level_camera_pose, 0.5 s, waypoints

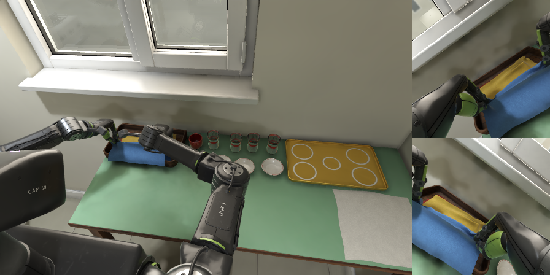R -220 732 688, -9 98 15, 12 -14 98, 0, tips 13 37 122, 23 45 124, 4 50 122, -10 43 56, -22 42 51. L -409 731 723, 15 98 11, -22 14 -97, 0, tips 13 -39 125, 23 -45 124, 7 -49 126, -10 -43 56, -22 -42 51. Base. Camera 819, -3 71 70, 100 5 0
R445683422491598515512486598000t500500500i500500500m500500500r500500500l500500500 L398683431515598511478514403000t500500500i500500500m500500500r500500500l500500500 B500500500

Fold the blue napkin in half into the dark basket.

R446688430491598518512483598000t504524490i495488494m501492496 L399687438516598513478516404000t506465483i495513494m498516490r500501500l501501501
